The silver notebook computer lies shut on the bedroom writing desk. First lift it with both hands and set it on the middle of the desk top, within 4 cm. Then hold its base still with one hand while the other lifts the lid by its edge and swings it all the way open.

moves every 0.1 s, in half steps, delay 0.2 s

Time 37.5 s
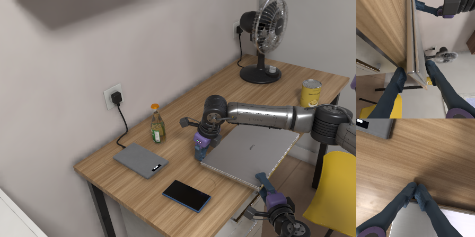C534 R507681464476596518562501578000e598635437 L551680431483509598490401507040e498667327

R500498498
hold
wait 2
R505500507 L505498497
R509500518 L509498494
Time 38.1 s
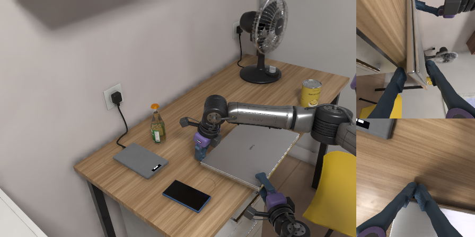C534 R507680463476595518562501578000e598635437 L551680431483509598490401507040e498667327

R516500532 L514500489
R526500544 L519500485
R538498556 L524500482
R547500562 L524500482
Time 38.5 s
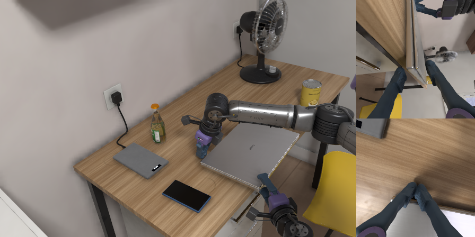C534 R509680467476596518562501578000e599635437 L553680430483509598490401507040e499667327

R551500565 L523502484
R554500566 L521506486
R552500559 L514512489
R546500548 L512516492
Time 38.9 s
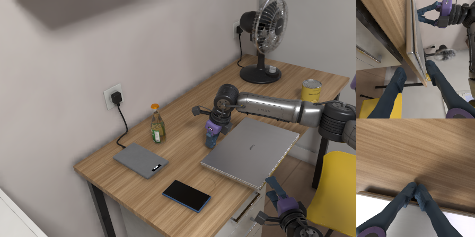C534 R518680481476596518562501578000e604634438 L558681426483509598490401507040e502669327

R537500528 L507518493e506502499
R528500512 L507516495
R520498500 L505512497
R518500491 L502510498
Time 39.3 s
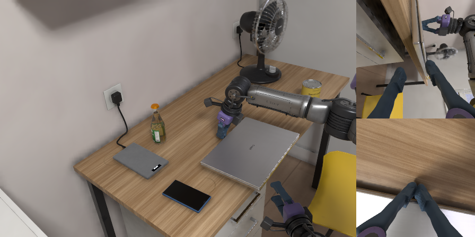C534 R529680491476596518562501578000e611633439 L561684424483509598490401507040e504671326

R523502486
R525502485
R521502486
R519502487
